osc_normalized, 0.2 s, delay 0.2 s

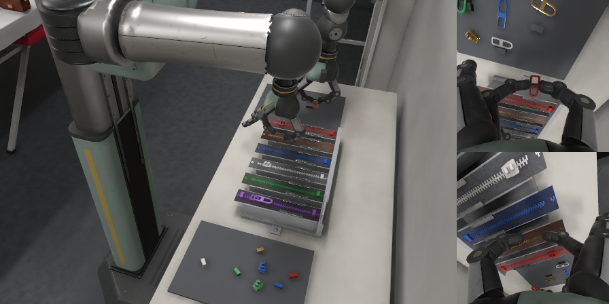R 383 59 73, 1 1 -100, -94 35 -1, 27, tips 0 -23 129, 23 100 132, 0 21 131, -23 102 129. L 446 238 80, -5 -1 -100, 98 18 -5, 10, tips 0 17 128, 23 -91 138, 0 -11 131, -23 -97 134. Base. Camera 511 -760 761, -23 70 -67, 95 31 0

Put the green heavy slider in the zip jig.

[0.038, -0.323, 0.001, 0.015, 0.006, -0.331, 0.58, 0.000, 0.000, 0.000, 0.000, 0.000, 0.000, 0.000, 0.000, 0.000, 0.000, 0.000, 0.000, -0.099, -0.135, -0.005, 0.003, -0.001, 0.541, 1.00, 0.000, 0.000, 0.000, 0.000, 0.000, 0.000, 0.000, 0.000, 0.000, 0.000, 0.000, 0.000, 0.000, 0.000, 0.000]
